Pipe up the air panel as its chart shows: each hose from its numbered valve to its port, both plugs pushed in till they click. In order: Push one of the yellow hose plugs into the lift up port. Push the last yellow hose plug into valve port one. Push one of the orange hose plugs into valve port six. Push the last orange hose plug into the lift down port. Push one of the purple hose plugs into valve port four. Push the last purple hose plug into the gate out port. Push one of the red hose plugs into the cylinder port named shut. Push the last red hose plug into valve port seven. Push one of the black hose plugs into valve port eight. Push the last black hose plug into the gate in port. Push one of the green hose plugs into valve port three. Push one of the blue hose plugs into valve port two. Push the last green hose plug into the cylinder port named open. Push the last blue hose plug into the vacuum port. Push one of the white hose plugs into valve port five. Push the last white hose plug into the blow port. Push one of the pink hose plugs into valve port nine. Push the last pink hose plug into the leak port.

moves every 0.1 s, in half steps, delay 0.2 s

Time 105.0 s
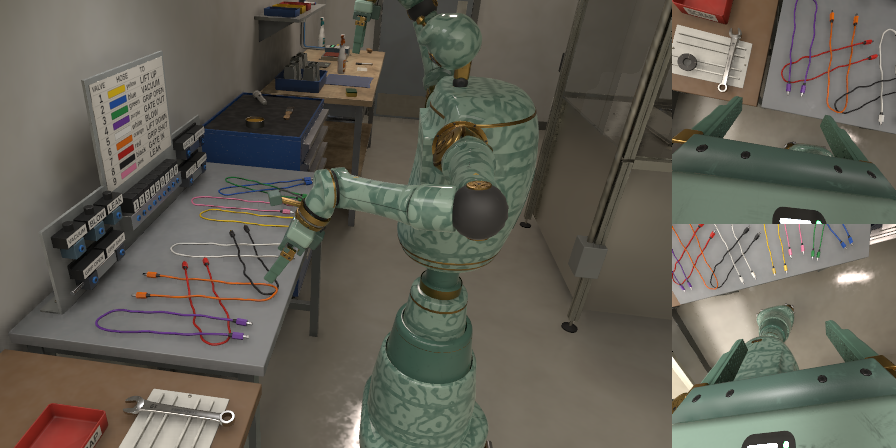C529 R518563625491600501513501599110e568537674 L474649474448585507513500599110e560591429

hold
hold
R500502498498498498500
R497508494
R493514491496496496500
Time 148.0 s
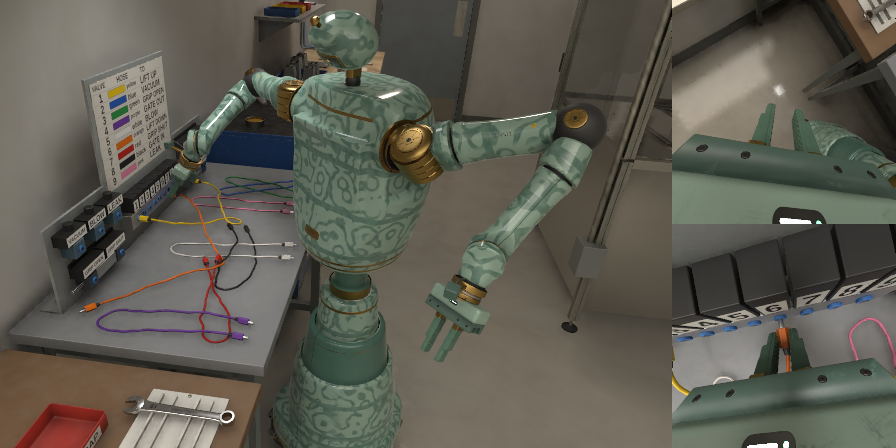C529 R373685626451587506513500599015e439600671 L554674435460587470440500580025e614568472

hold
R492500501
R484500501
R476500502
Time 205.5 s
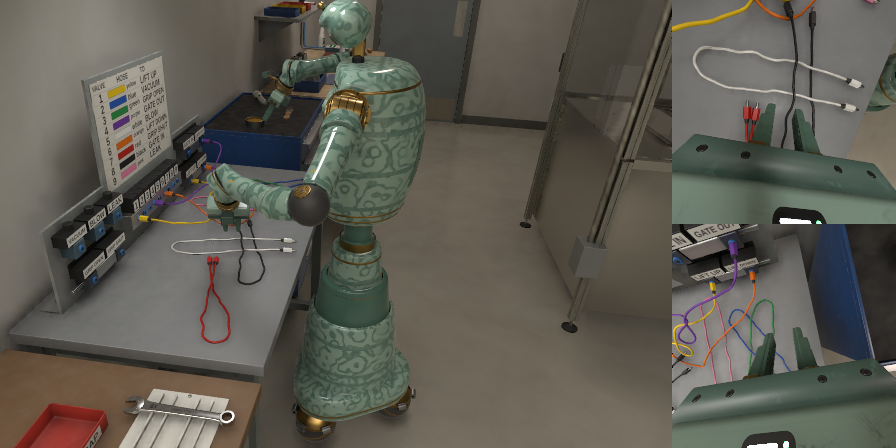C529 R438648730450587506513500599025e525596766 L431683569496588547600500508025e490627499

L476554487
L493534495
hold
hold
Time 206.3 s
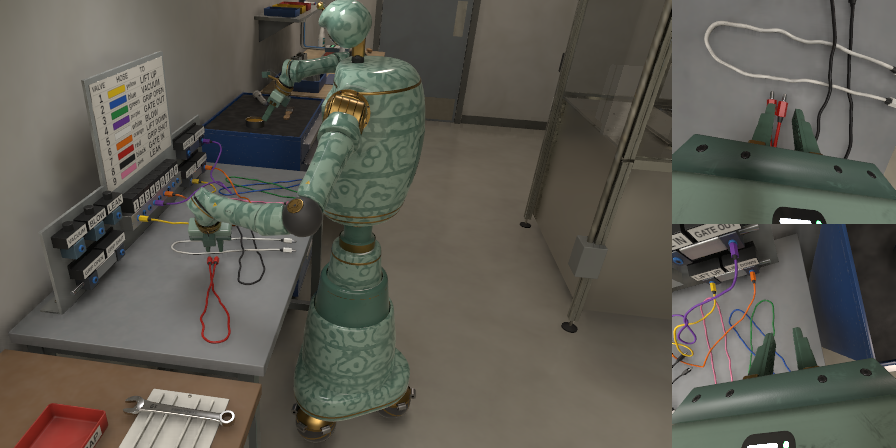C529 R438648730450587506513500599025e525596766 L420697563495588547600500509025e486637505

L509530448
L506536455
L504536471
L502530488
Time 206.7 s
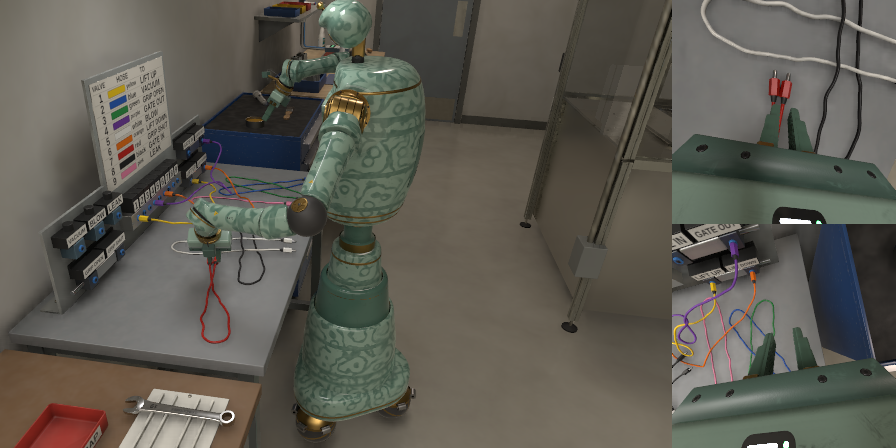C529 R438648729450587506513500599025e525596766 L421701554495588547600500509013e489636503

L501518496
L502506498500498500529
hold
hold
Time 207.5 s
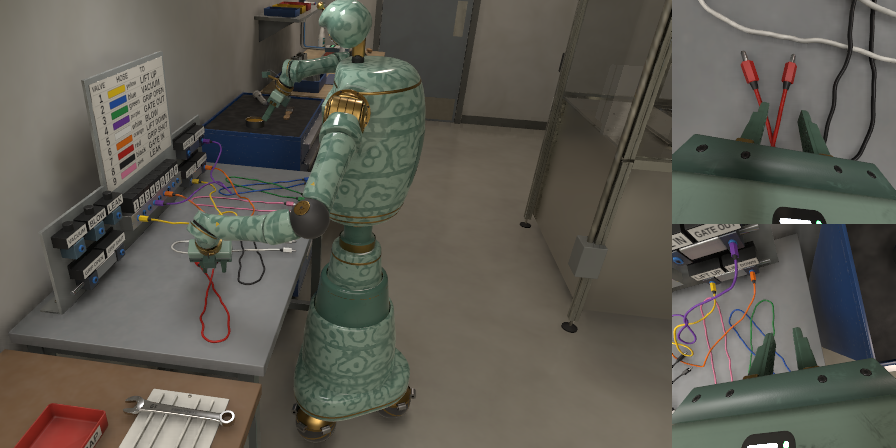C529 R438648730450587506513500599025e525596766 L422707552495588547599500510041e490637504

L497504527
L497504535500500500492
L497506541
L497506541500502500496
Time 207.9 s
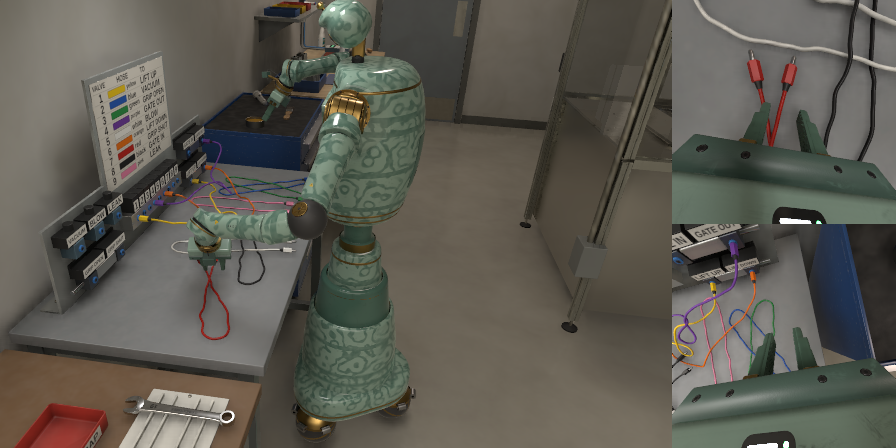C529 R438648729450587506513500599025e525596766 L421707555495588547599500510032e489639505

L497506539500502498500
L499508534
L499508524
L502508512502500500472
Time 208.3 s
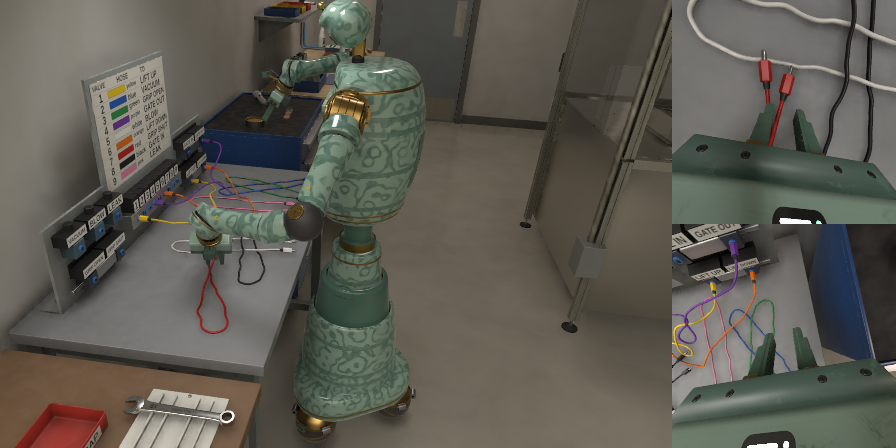C529 R438648729450587506513500599025e525596766 L420707563495589546599500510028e487641508

hold
hold
hold
hold
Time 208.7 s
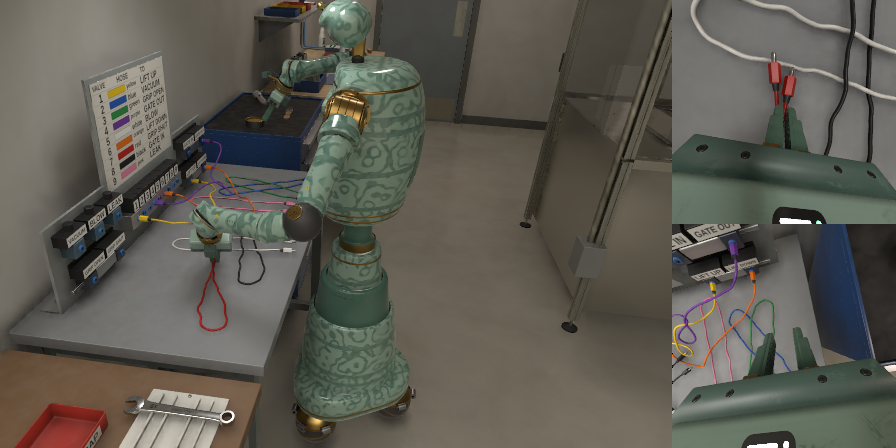C529 R438648730450587506513500599025e525596766 L419707565494588547599501510005e486643509

hold
L504508501499500496520
hold
L504508501
hold
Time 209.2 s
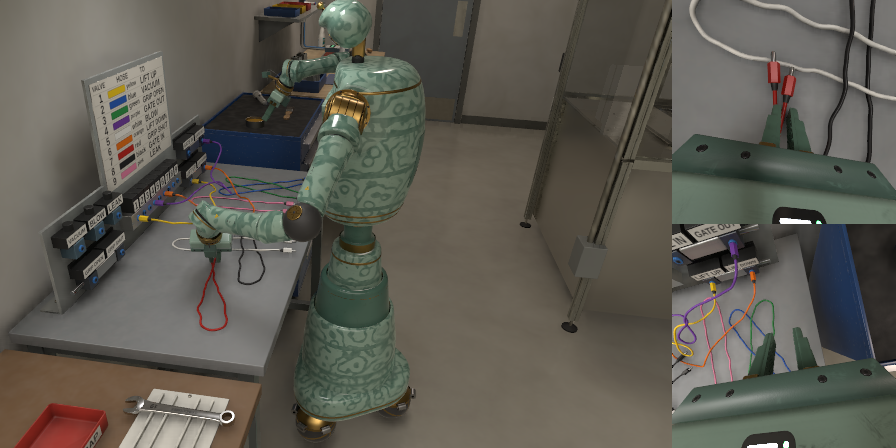C529 R438648730450587506513500599025e525596766 L420707565495588547599500510023e486643509

L500496498
L501476496e501490492
L501456494e502482486
L501446492
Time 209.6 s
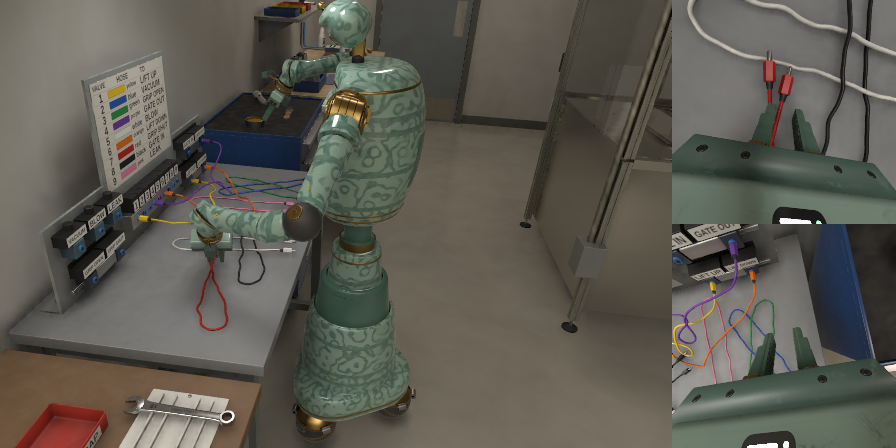C529 R438648730450587506513500599025e525596766 L420706565495588547599500510025e486642509

L501458494
L502480498
L500496500
hold
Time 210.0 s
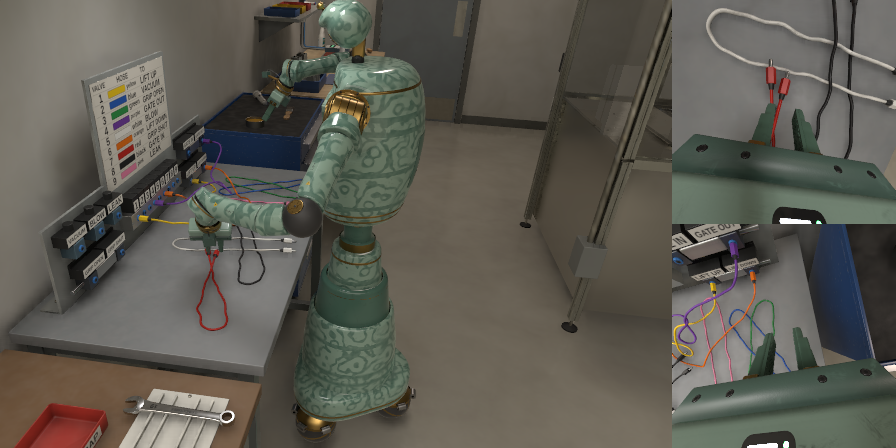C529 R438648730450587506513500599025e525596766 L420696564495588546599500510025e486638505

hold
L497494521500504500500
L491490542498508500500
L489496550498508502500
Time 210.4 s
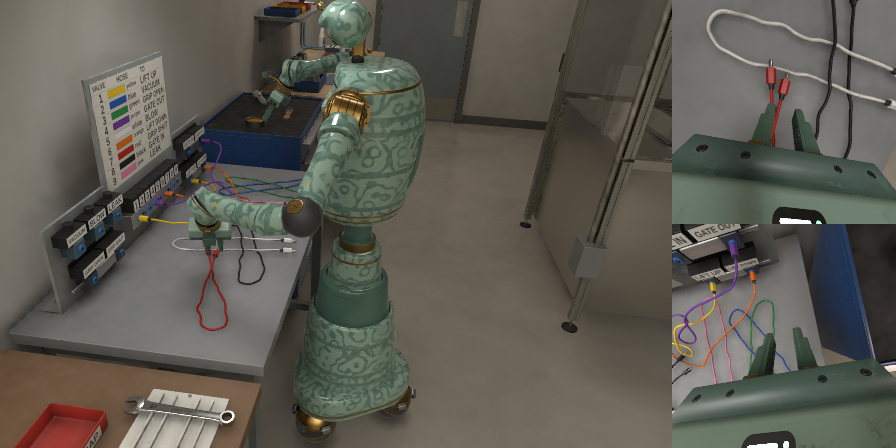C529 R438648729450587506513500599025e525596766 L420696564496588547600500510025e486637505

L490506548500506502500
L494506531
hold
hold
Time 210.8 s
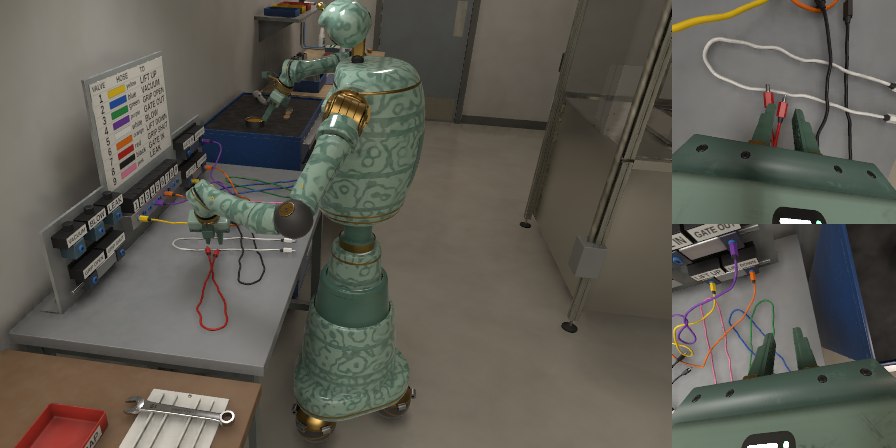C529 R437648730450587506513500599025e525596766 L418696573497589546600500505025e481642510

hold
L503512473500500500488
L501524449
L503534443500500498500
L503540449
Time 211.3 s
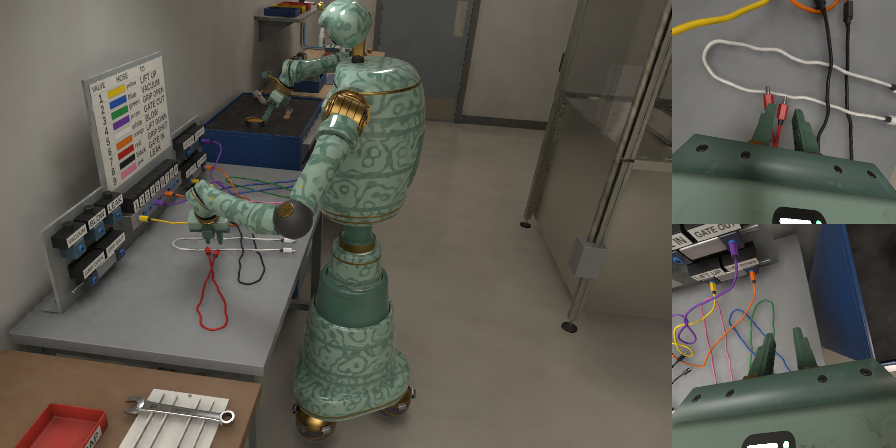C529 R438648730450587506513500599025e525596766 L418697574497588547600501504025e481642510

L502538469
L500532486
L499518496
L500506498500500500529
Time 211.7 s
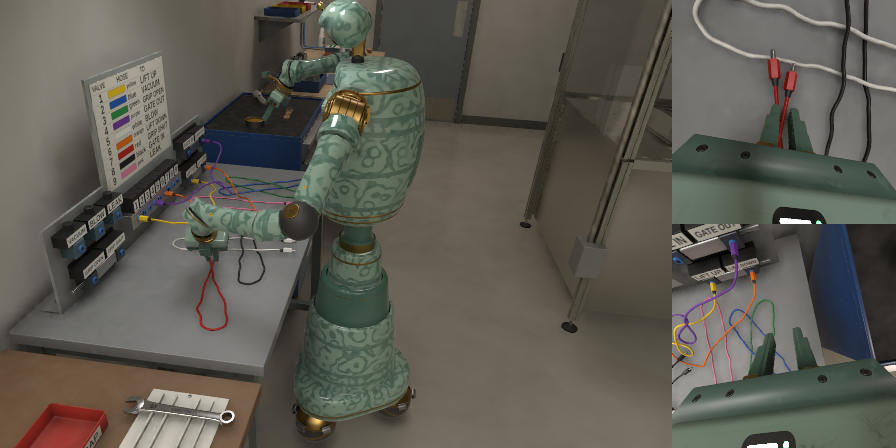C529 R438648729450587506513500599025e525596766 L418704563498589546600499504013e484642509

L502502500
hold
hold
hold
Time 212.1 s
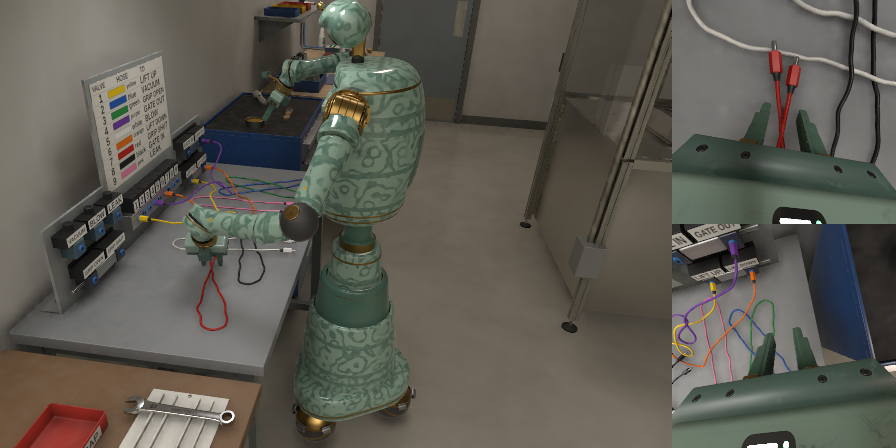C529 R438648730450587506513500599025e525596766 L418708562498589546600499504036e484643510

L499498508
L500500516500498500496
L499500526
L501500534498500500494
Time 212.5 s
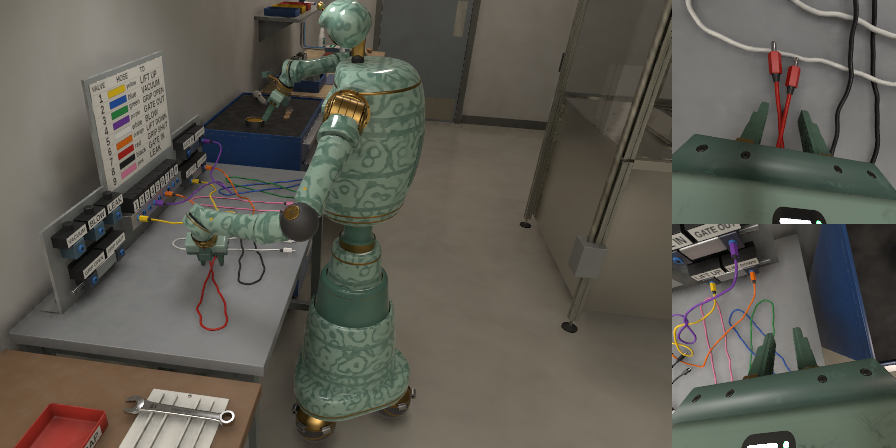C529 R438648729450587506513500599025e525596766 L418708563498589546600499504042e484643510

L501500538
L501498538500500502496
L501498534
L500500530
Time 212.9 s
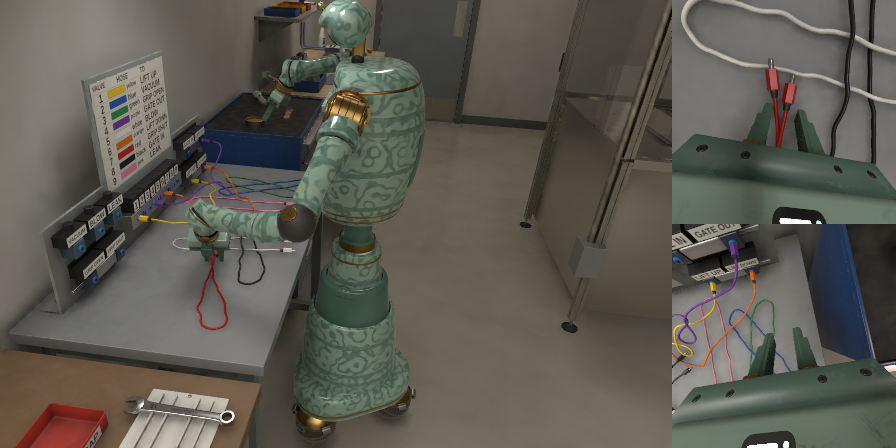C529 R438648729450587506513500599025e525596766 L418708568498589546600500505032e483645512

L500500518
hold
hold
L500498500500500500472
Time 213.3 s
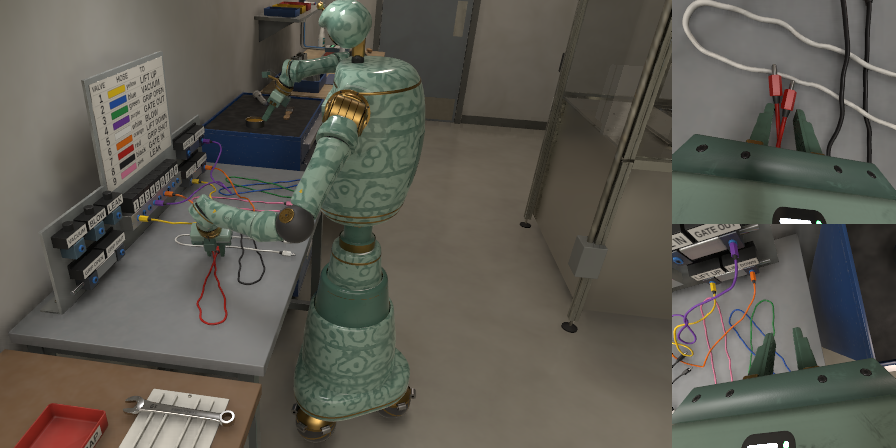C529 R438648730450587506513500599025e525596766 L418708575498589546600500505028e482647515

hold
hold
L502502500
hold
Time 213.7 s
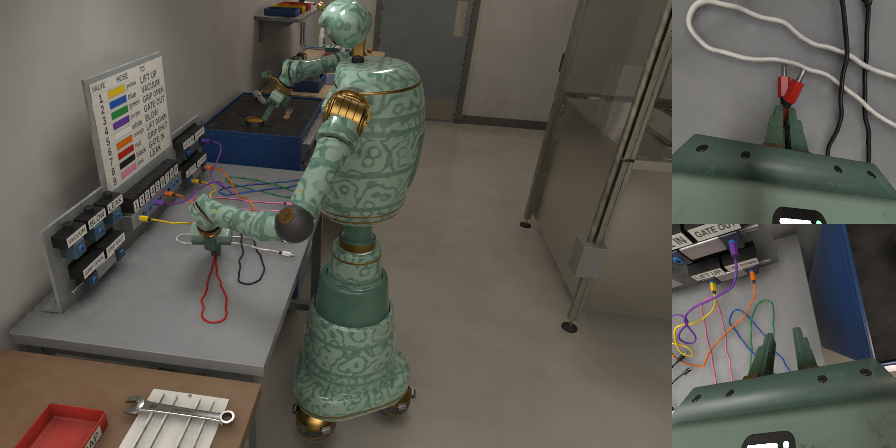C529 R438648730450587506513500599025e525596766 L418707576497589546600500505005e481647515

hold
hold
L500500500500500500520
hold
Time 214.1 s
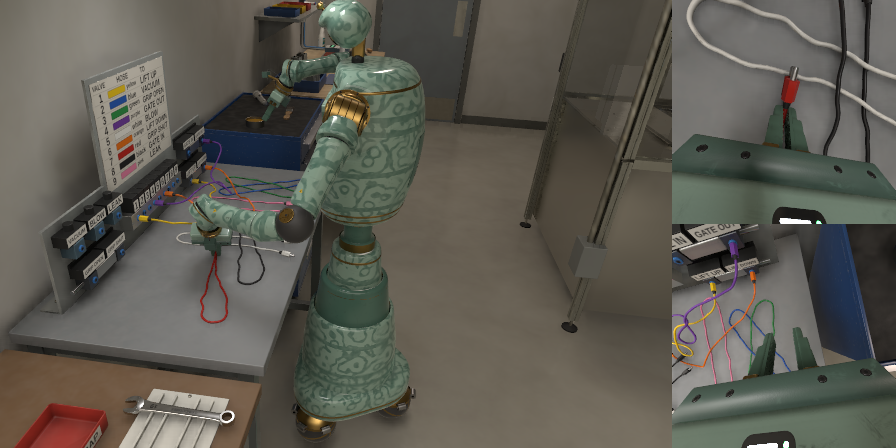C529 R438648730450587506513500599025e525596766 L418708576497589546600500505005e482647515

hold
hold
L502488498
L501468496
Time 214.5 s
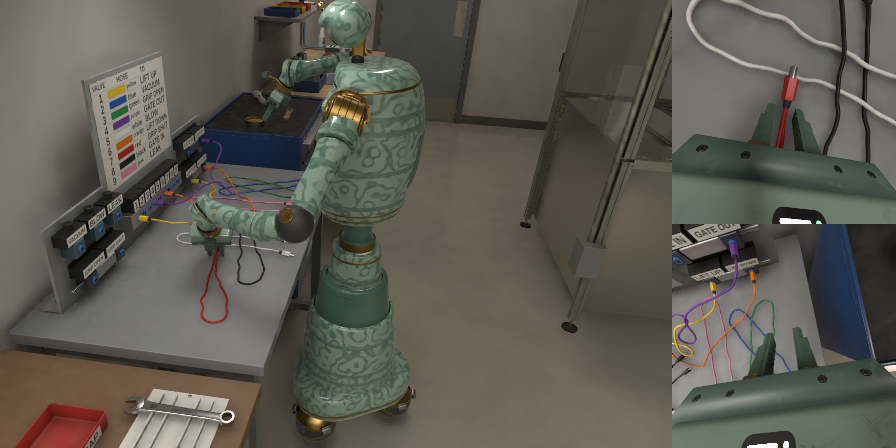C529 R438648730450587506513500599025e525596766 L418708576498589546600500505025e482647515

L501452492
L501448494
L499460496e497486490
L500480498
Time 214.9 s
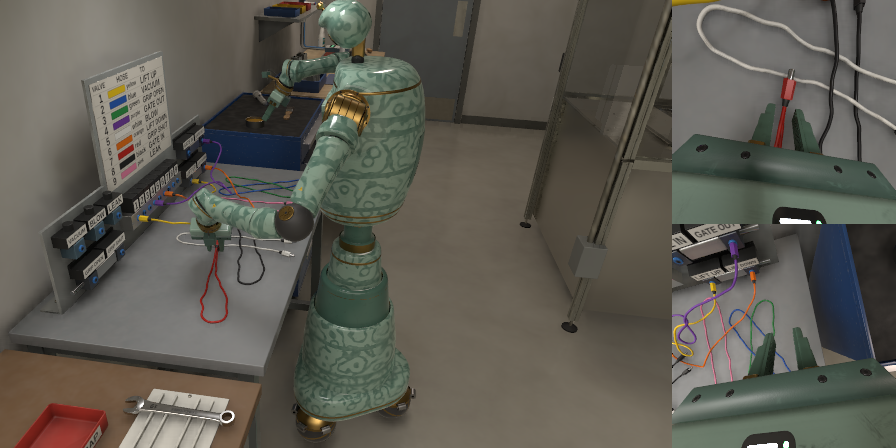C529 R438648730450587506513500599025e525596766 L418703575497589546600500505025e481644512

hold
hold
L499504520512502498500
L497512541522502499500
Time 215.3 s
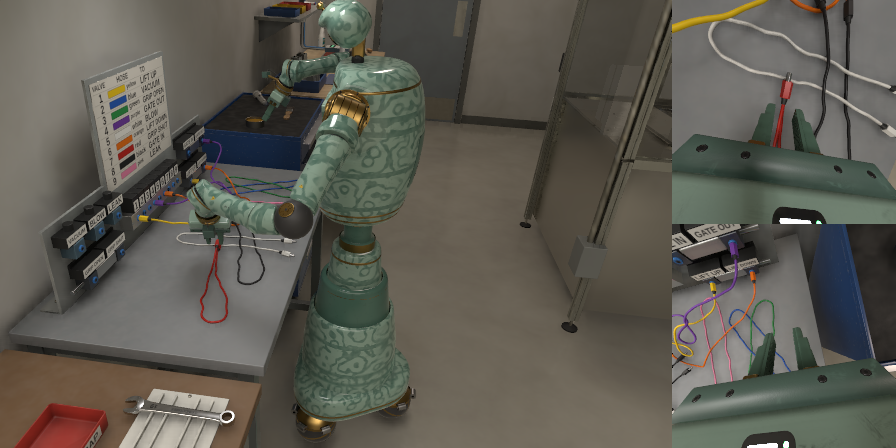C529 R438648730450587506513500599025e525596766 L418697574497589546600500505025e481642511

L498522545524500501500
L499526536522500501500
L501526522514500500500
L501520508
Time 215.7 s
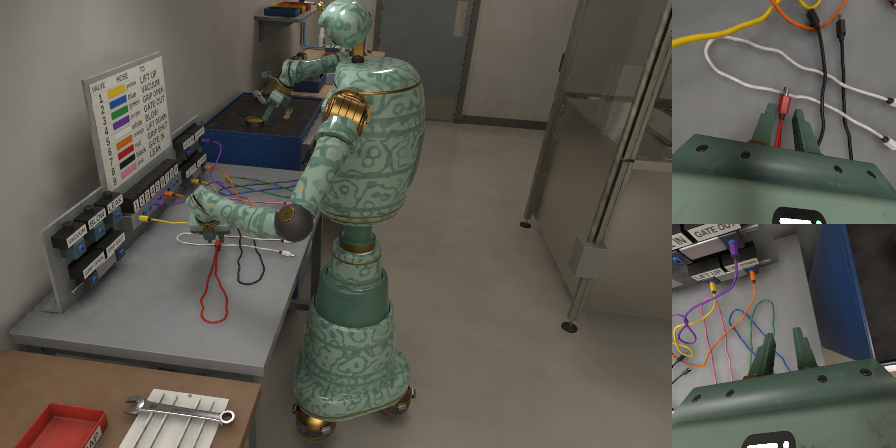C529 R437648730450587506513500599025e525596766 L418699581498582557600499504025e482646514

L500512502
hold
hold
L502498500500500502475
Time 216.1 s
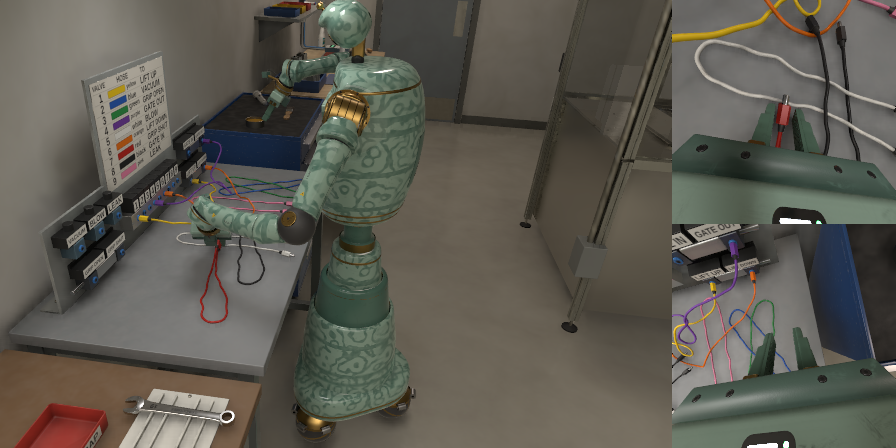C529 R438648729450587506513500599025e525596766 L418703584498579562600499504025e482650517

hold
L500500498500500500500
hold
hold
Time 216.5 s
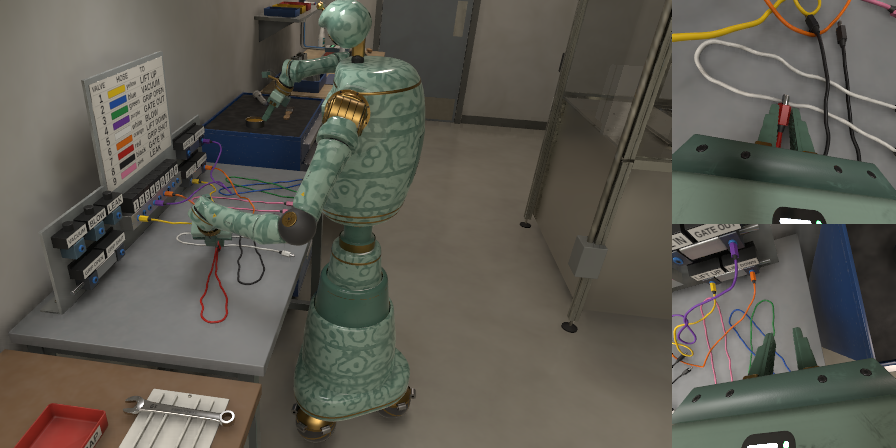C529 R438648730450587506513500599025e525596766 L418704584498579562600500504015e483650517

hold
L500472500
L498442498498496500500
L491412493496484499500
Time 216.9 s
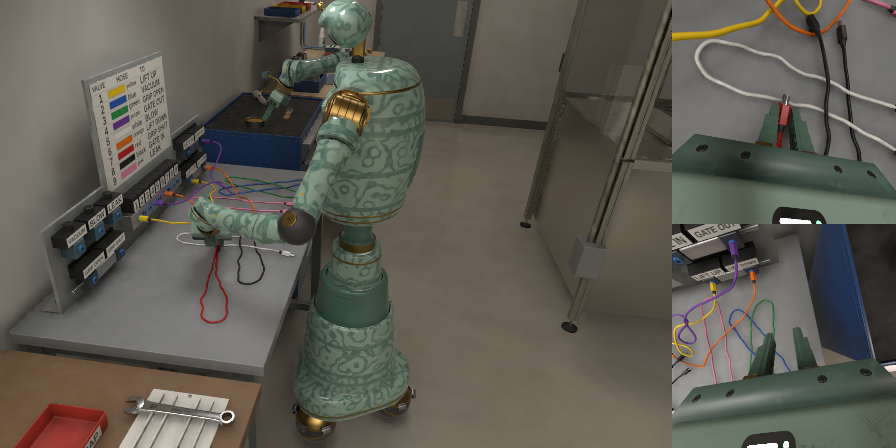C529 R438648730450587506513500599025e525596766 L418704583498579562600499504015e483650517

L484394486494470499500
L470382472490452497500e490440459
L456386455487438496500e485438466
L432420430487426494500e485450476
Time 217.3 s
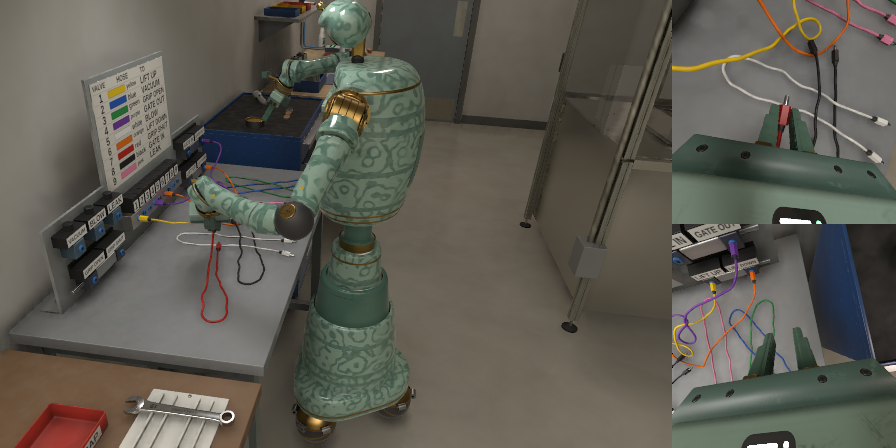C529 R437648730450587506513500599025e525596766 L415686582490581558599500516015e481641510

L418468412489422493500
L413524411493418495500
L417570420496418499500
L413592437498422502500
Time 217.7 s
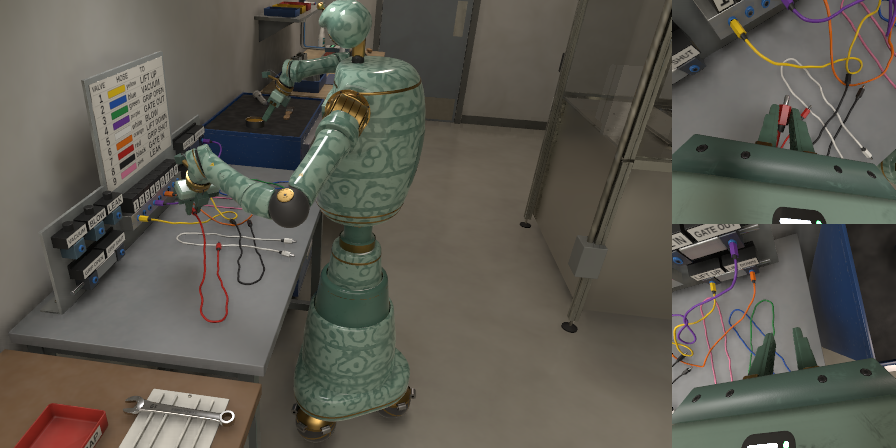C529 R438648730450587506513500599025e525596766 L405670570471586542582499558015e478631505

L409594456499432504500
L409582480499446504500
L417564501499462504500
L435546509498480502500
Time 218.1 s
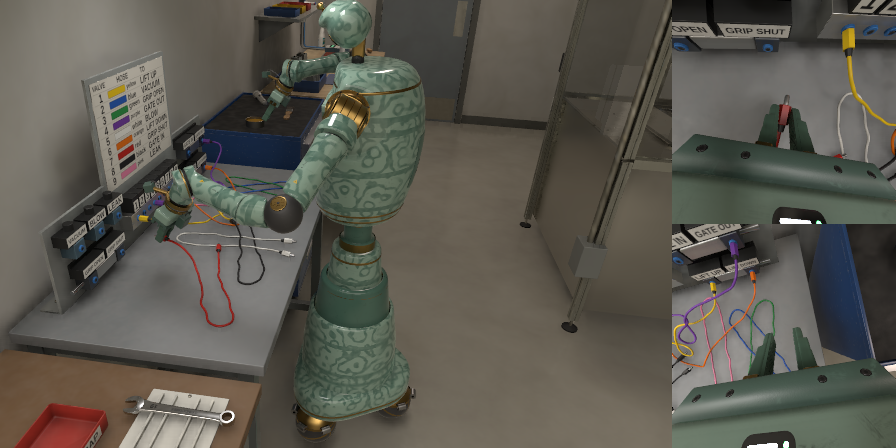C529 R438648729450587506513500599025e525596766 L383687554454587516531499595015e474640513

L455528508
L476514505
hold
L502504502500500500500
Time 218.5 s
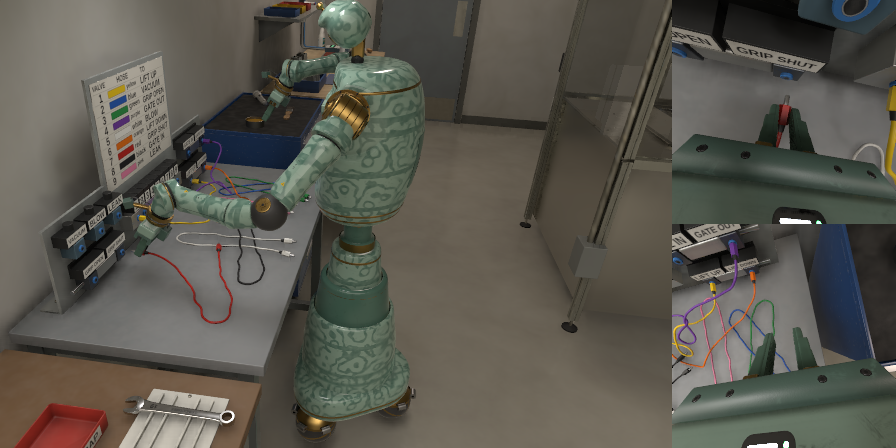C529 R437648730450587506513500599025e525596766 L368697554450587507514500599015e464646527

hold
hold
L500500500
L498498498
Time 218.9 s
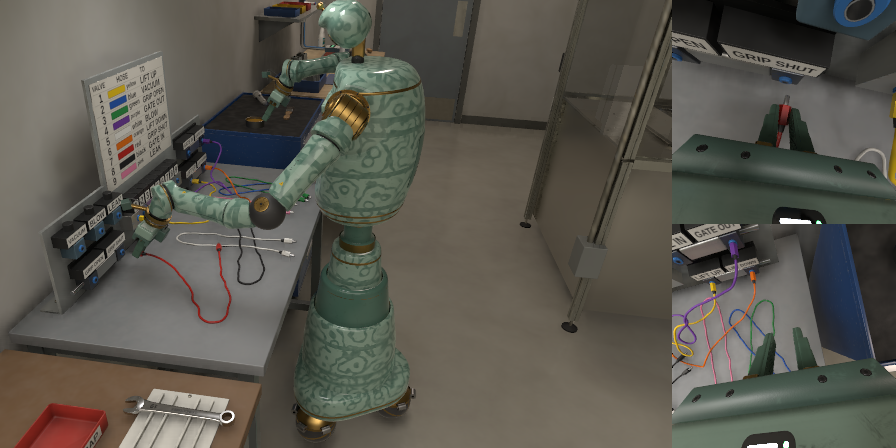C529 R438648730450587506513500599025e525596766 L367698555450586507514500599015e463646528

L494498497
L491498495
L489498493
L489498495
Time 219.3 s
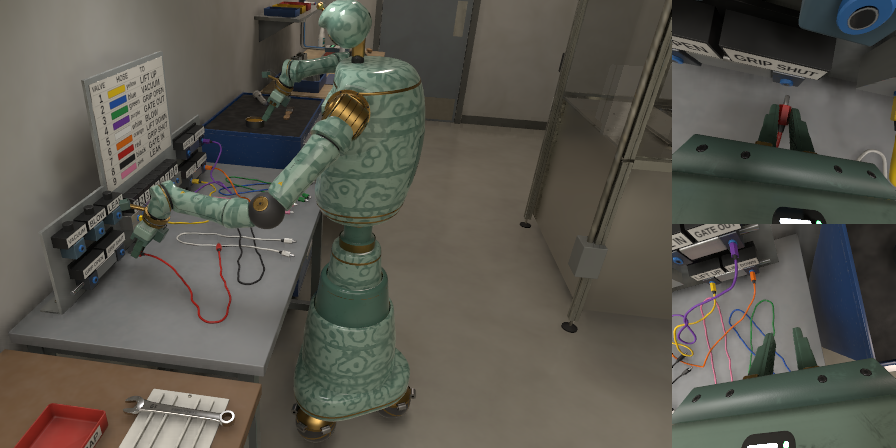C529 R438648730450587506513500599025e525596766 L366697554450586507514500599015e463646528

L492498499
L492498501
L490500501
L488500502
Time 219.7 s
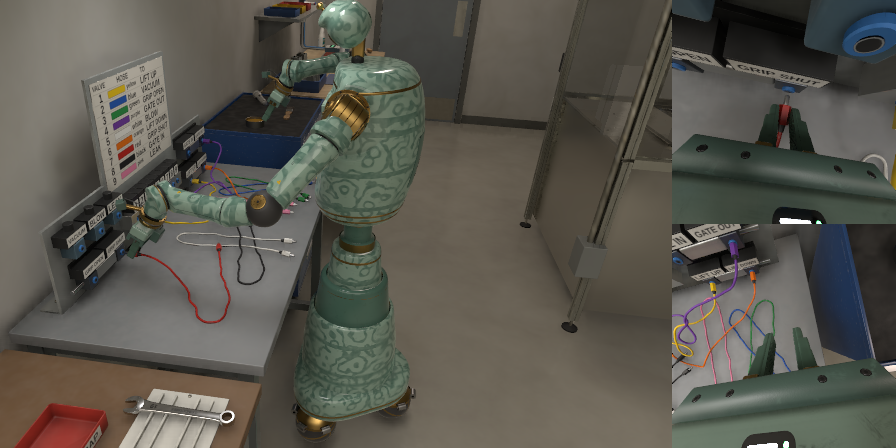C529 R437648729450587506513500599025e525596766 L364697553450586508514500599015e461645530

L488498502
L488498502
hold
hold
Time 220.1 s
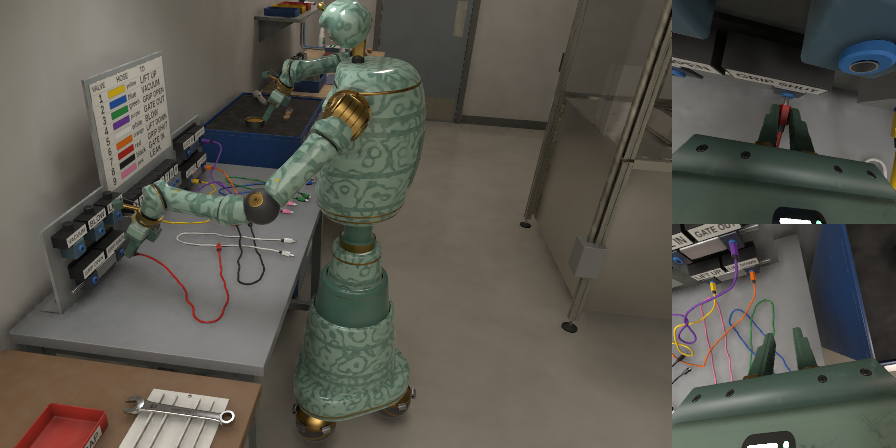C529 R438648729450587506513500599025e525596766 L362697554451587507514500599015e459645532

L488500502
L478500503
L476500503
L472502504
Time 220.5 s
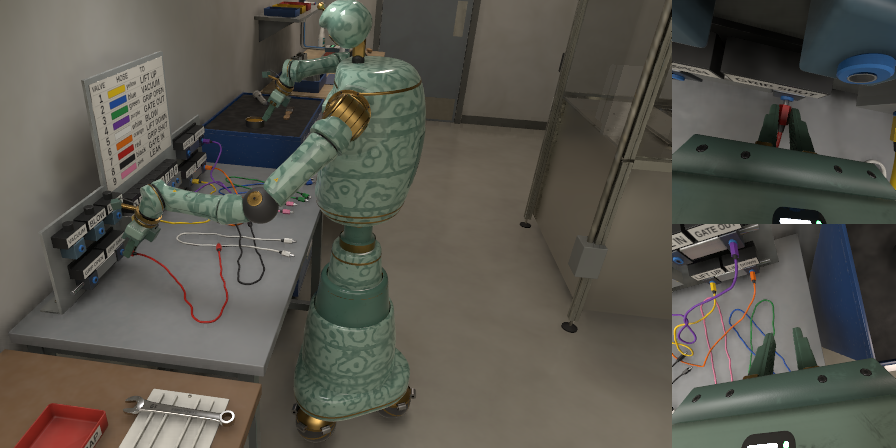C529 R438648729450586506513500599025e525596766 L361697554451587507514500599015e458644532

hold
hold
L490500501
L498500500
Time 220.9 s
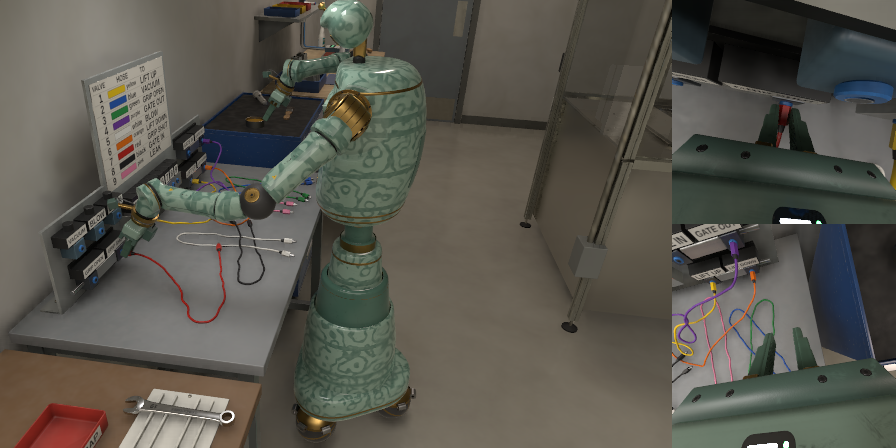C529 R438648729450586506513500599025e525596766 L359697554452587507514500599015e456643535

L504500499
L508500499
L508500499500500502500
hold
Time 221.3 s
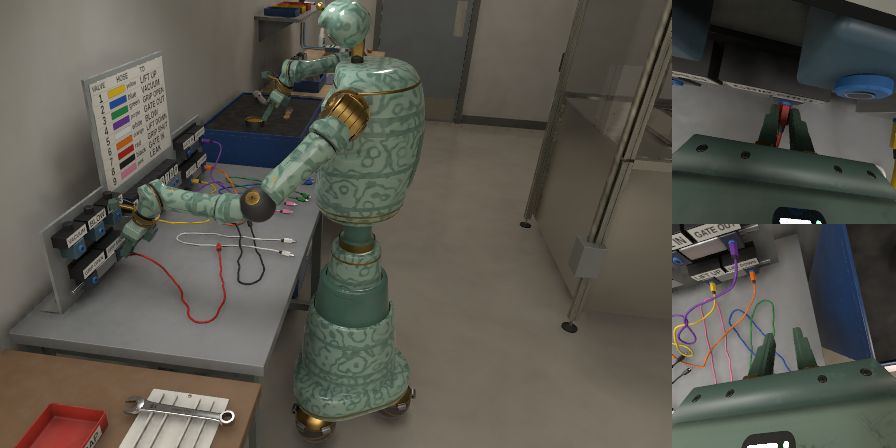C529 R437648730450587506513500599025e525596766 L359697554450586507514500599015e457644534

hold
L508500501500500498510
hold
L504496499
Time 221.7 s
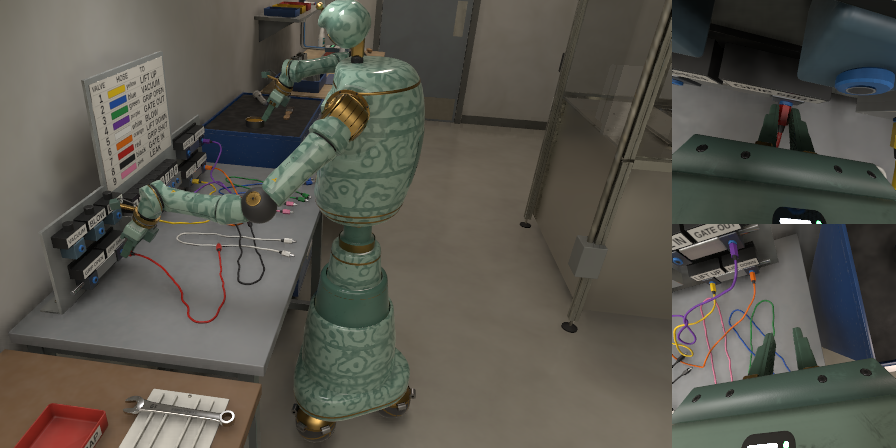C529 R437648730450587506513500599025e525596766 L359697554449586507514500599018e458645533

hold
hold
hold
hold
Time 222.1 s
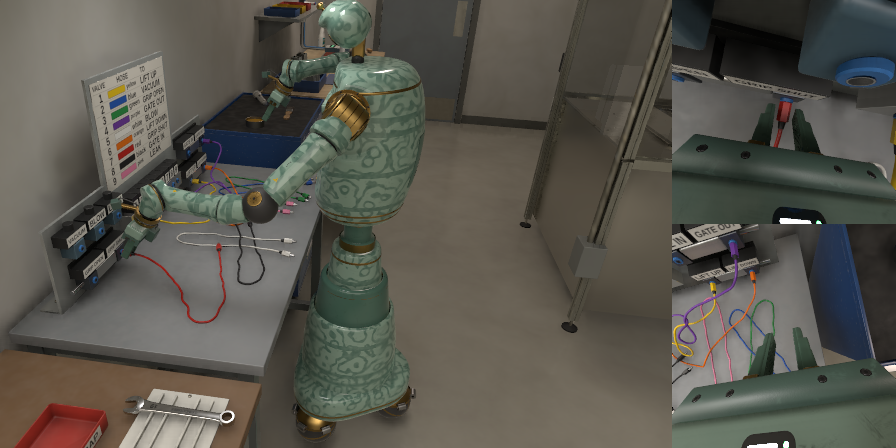C529 R437648729450587506513500599025e525596766 L360697554450586507514500599025e458645533

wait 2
L518478498
L540456495500502500500
L561448492500514498500
L578452496499532496500
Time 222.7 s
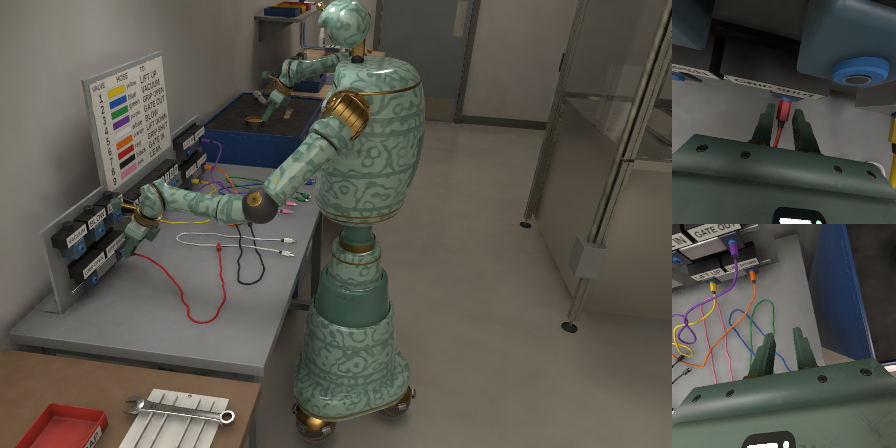C529 R437648730450587506513500599025e525596766 L362696554450586507514500599025e459645531

L595464514499552496500
L610476536499568496500
L614488555499578496500
L612500568501582496500
